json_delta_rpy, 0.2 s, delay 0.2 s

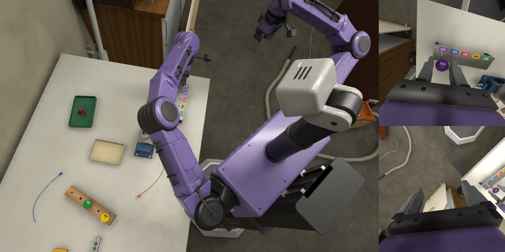R 367 -337 269, 0 0 -100, 0 100 0, 94. L 517 -74 105, 0 0 -100, -66 75 0, 40. Base. Camera 110 334 949, 24 -30 -92, -66 -75 7

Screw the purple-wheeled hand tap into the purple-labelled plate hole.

{"left": {"position": {"x": -0.2, "y": -0.1, "z": -0.3}, "rotation": {"roll": 0.0, "pitch": 0.0, "yaw": 1.8}, "grip": 0.24}}
